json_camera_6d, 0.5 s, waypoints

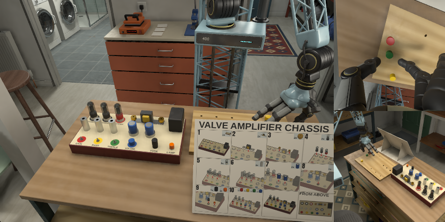R 484 50 925, -1 79 61, -100 5 -8, 46, tips 0 -36 176, 30 125 157, 0 34 178, -30 125 157. Base. Camera 708, -5 -79 -61
{"arm": {"position": [0.484, 0.050, 0.925], "rotation": [0.094, 0.607, -0.789, -0.996, 0.050, -0.080], "gripper": 0.046, "thumb": [0.000, -0.036, 0.176], "index": [0.030, 0.125, 0.157], "middle": [0.000, 0.034, 0.178], "ring": [-0.030, 0.125, 0.157]}, "base": [0.000, 0.000, 0.000]}

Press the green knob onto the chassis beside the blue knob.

{"arm": {"position": [0.486, 0.061, 0.934], "rotation": [0.093, 0.604, -0.791, -0.996, 0.053, -0.077], "gripper": 0.047, "thumb": [0.000, -0.037, 0.176], "index": [0.030, 0.125, 0.157], "middle": [0.000, 0.035, 0.178], "ring": [-0.030, 0.125, 0.157]}, "base": [0.000, 0.000, -0.001]}
